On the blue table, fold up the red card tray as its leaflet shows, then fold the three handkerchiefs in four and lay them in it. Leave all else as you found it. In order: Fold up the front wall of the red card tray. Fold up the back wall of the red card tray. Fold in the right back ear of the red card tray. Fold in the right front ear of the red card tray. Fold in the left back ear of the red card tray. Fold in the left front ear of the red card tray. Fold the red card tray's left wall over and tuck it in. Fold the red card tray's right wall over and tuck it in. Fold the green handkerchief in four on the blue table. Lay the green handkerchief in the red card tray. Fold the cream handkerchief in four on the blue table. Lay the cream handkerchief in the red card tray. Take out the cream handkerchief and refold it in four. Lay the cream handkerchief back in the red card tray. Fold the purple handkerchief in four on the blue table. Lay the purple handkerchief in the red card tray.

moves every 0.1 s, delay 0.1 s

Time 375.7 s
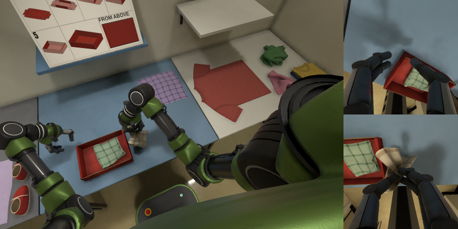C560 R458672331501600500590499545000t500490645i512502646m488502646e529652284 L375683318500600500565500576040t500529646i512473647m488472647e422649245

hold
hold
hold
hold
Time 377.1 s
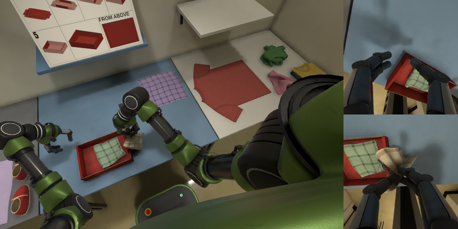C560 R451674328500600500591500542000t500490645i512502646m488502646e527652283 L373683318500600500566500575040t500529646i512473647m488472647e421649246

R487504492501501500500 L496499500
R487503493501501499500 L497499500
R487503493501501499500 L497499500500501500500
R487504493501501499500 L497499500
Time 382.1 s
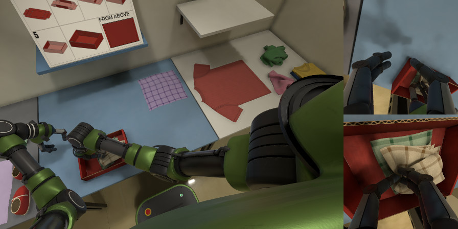C560 R412701310524597510589474538000t500490645i512502646m488503646e497639284 L367683319500600500569500573040t500529646i512473647m488472647e417646249

hold
hold
R499499499
R498500498
R496500497
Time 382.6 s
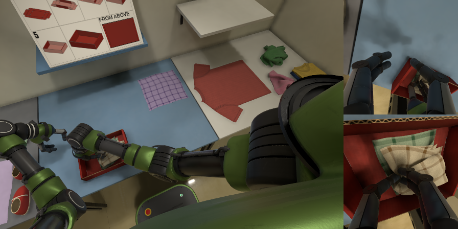C560 R412702310524597510589474538000t500490645i512502646m488503646e496639284 L367683319500600500569500573040t500529646i512473647m488472647e416646249

R496500497
R496500497
R496500497
hold
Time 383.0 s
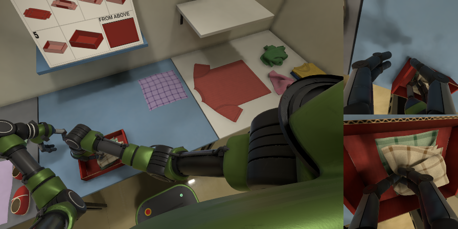C560 R410702309524597510589474538000t500490645i512502646m488503646e495638284 L367683319500600500569500573040t500529646i512473647m488472647e417646249

hold
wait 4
Rt500512494i500493496m500493496
R500498499t500499498i500507499m500507499
Rt500485500i500521501m500521501
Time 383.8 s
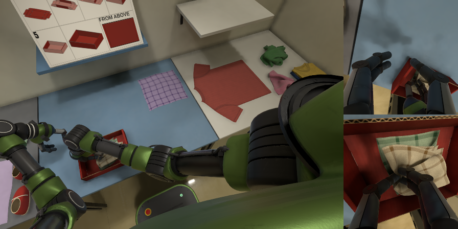C560 R409702309524597510589474538000t500490644i512503645m488504645e494638284 L367683319500600500569500573040t500529646i512473647m488472647e417646249

R499497499t500481501i500522501m500523501
R499497499t500482501i500521501m500520501
R499497499t500491500i500511500
R500497499t500497500
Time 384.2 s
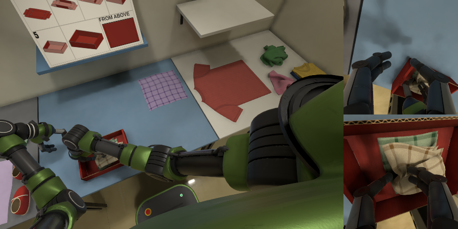C560 R408701309524597510589474538038t500471645i512526646m488527646e494637284 L367683319500600500569500573040t500529646i512473647m488472647e417646249

R500497499
R499497499
R499497499
hold
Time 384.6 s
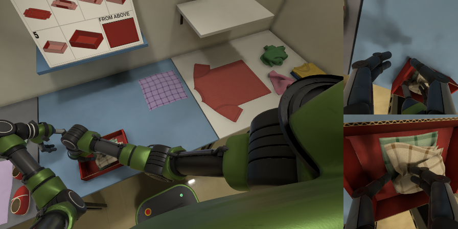C560 R408701308524597510589474538040t500471645i512528646m488528646e493637284 L367683319500600500569500573040t500529646i512473647m488472647e417646249

R500498498
R500497498
R499497498
R499496499
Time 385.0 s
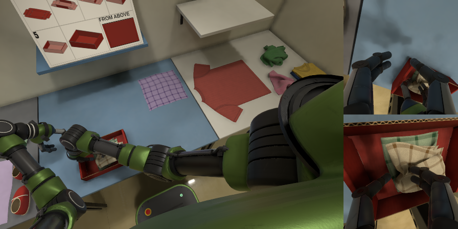C560 R407700308524597510589474538040t500471645i512528646m488528646e493637284 L367683319500600500569500573040t500529646i512473647m488472647e417646249

R499494499
R499490499
R499486499
R500483500500500502500
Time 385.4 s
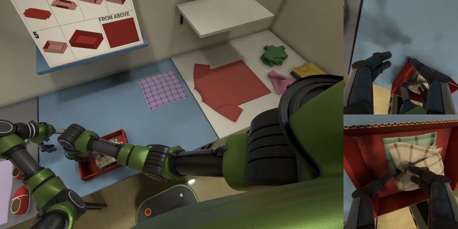C560 R407698308524597510589474538040t500471645i512528646m488528646e492636284 L367683319500600500569500573040t500529646i512473647m488472647e417646249

R502481501499501504500
R505481503497501507500
R508481505496502509500
R510482507496503511500
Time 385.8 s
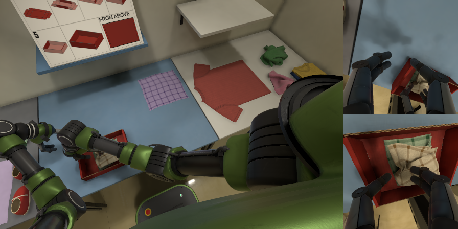C560 R407691309517598507591482537040t500471645i512528646m488528646e496639284 L367683319500600500569500573040t500529646i512473647m488472647e417646249

R512483509496504511500
R512485509496504510500
R511487508497503509500
R509490506497503507500
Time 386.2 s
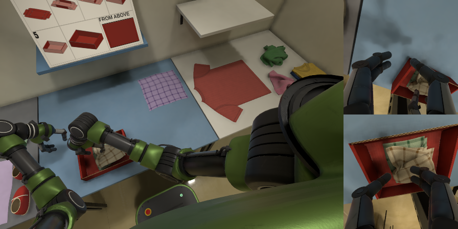C560 R410686311506600502594494534040t500471645i512528646m488528646e502642284 L367683319500600500569500573040t500529646i512473647m488472647e416646249

R507493504498502505500
hold
R503498500
hold
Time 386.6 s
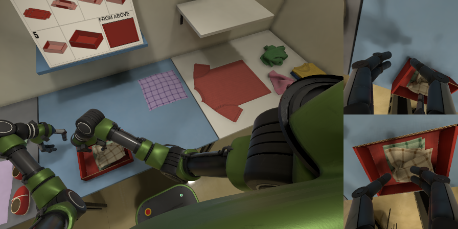C560 R411684313500600500595500532040t500471645i512528646m488528646e506644285 L367683319500600500569500573040t500529646i512473647m488472647e416646249

hold
B500499500
B501493500
B503482500
L503499501 B505469500
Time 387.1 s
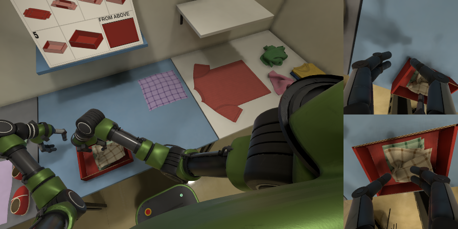C559 R412684313500600500595500532040t500471645i512528646m488528646e509645286 L367683319501600500569500573040t500529646i512473647m488472647e419646251

B506458500
B508449500
B509442500
B510438500
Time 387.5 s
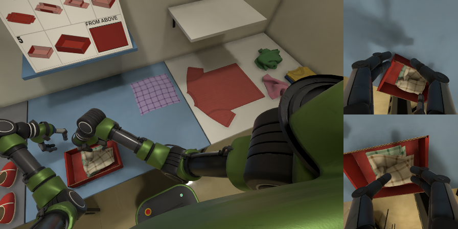C560 R413684313500600500595500532040t500471645i512528646m488528646e510645287 L367683319500600500569500573040t500529646i512473647m488472647e420646251

B509439500
B509442500
B508447500
B507454501
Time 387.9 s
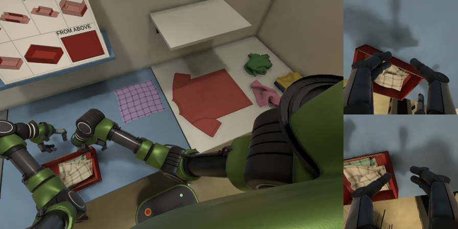C560 R411684312500600500595500532040t500471645i512528646m488528646e506645284 L366683319500600500569500573040t500529646i512473647m488472647e416646248

B505464500
B504476500
B502489500
hold
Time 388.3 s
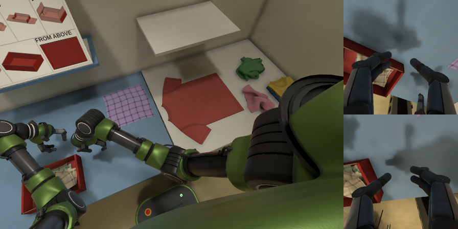C560 R411683312499600500595501532040t500471645i512528646m488528646e505644284 L366682318500600499569501573040t500529646i512473647m488472647e415646248

hold
hold
hold
hold
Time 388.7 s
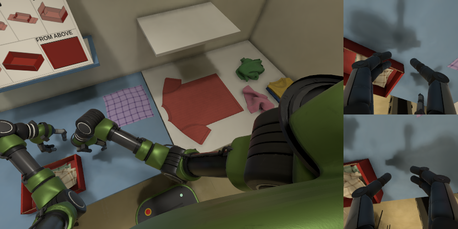C559 R412684313500600500595500532040t500471645i512528646m488528646e508645285 L367683319500600500569500573040t500529646i512473647m488472647e417646249

hold
hold
hold
hold
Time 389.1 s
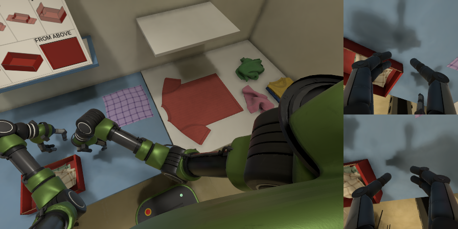C560 R412684313500600500595500532040t500471645i512528646m488528646e506645284 L366683319500600500569500573040t500529646i512473647m488472647e416646249

hold
hold
L502499497500498500500t500497500i500502500m500503500
L502499494500495500500t500497499
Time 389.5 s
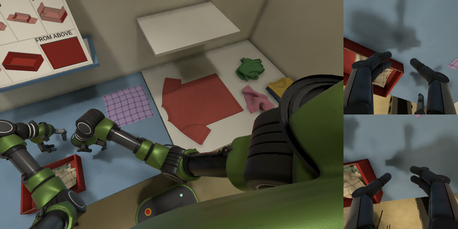C560 R412684313500600500595500532040t500471645i512528646m488528646e507645285 L367683319500600500569500573040t500529646i512473647m488472647e416646249

L502500490500491500500t500492498i500506499m500506499
L502500487500487500500t500497499i500502499m500502499
L503500484500484500500t500501501i500501500m500501500
L503499481500482500500t500503501i500498500m500499500
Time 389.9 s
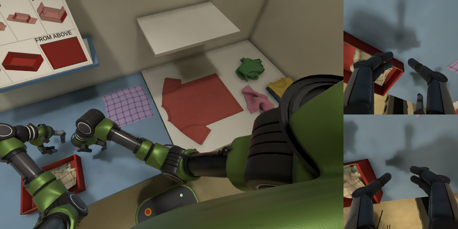C560 R412684313500600500595500532040t500471645i512528646m488528646e507645284 L367683316500600500562500579030t500523644i512476646m488476646e418648246

L503500479500480501500i500499501
L503500479500480501500
L504500479500480500500
L503500479500480500500
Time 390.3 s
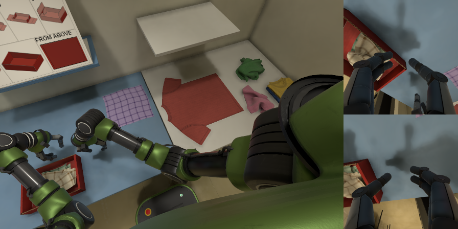C560 R412684313500600500595500532040t500471645i512528646m488528646e507645285 L367683309500600500542500591034t500526645i512475647m488476646e424651240

L503500479500480500500
L503501479500480501500
L504500480500480501500
L503500480500480501500
